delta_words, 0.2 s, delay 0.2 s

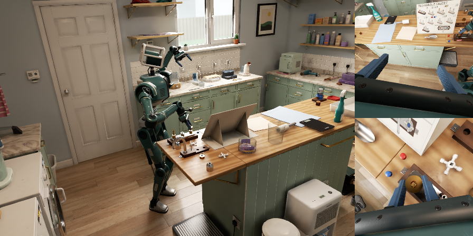R 53 833 1828, 45 89 -8, -17 0 -99, 36. L 59 432 2471, 58 57 -58, -81 36 -46, 110. Base. Camera 1811, -2 38 93, 100 6 0

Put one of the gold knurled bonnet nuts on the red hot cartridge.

R left 1 down 22 tipaway 0 close 10 L right 0 B500500500
